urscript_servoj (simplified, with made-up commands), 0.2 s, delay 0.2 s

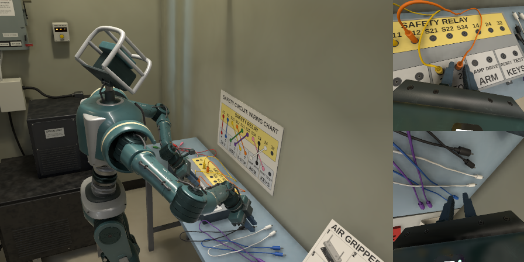R joints 68 74 -97 113 32 -54 -67, 478 -385 930, 57 -18 -80, 67 68 32, 21. L joints 69 22 -110 118 15 -73 91, 400 -13 919, 61 -28 -74, -42 -91 -1, 22. Torso joints 490. Base. Camera -130 -1184 1774, 37 83 -42, 92 -39 3
right: servoj([1.1816, 1.2841, -1.6925, 1.9659, 0.5662, -0.9465, -1.1619])
right: rq_move(206)
left: servoj([1.2093, 0.3887, -1.9219, 2.0647, 0.2636, -1.2674, 1.5841])
left: rq_move(205)
set_torso([0.490])
set_base([0.000, 0.000, 0.0000])

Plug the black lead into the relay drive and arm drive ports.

right: servoj([1.1770, 1.2473, -1.8339, 1.9965, 0.2578, -0.8199, -1.4243])
left: servoj([1.2107, 0.3891, -1.9209, 2.0665, 0.2655, -1.2685, 1.5835])
set_torso([0.489])
set_base([0.000, 0.000, -0.0001])
